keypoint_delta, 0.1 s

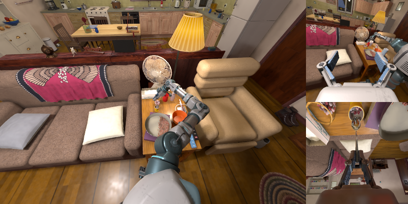R 17 725 643, -58 81 -6, 10 0 -100, 8. L -478 384 -129, 25 7 97, 96 -17 -24, 96. Base. Head -72 50. Camera 915, 0 77 64, 100 0 0

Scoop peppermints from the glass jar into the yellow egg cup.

R493489500506504493505504508 L500500500500500500500500500 B500500500 E501500
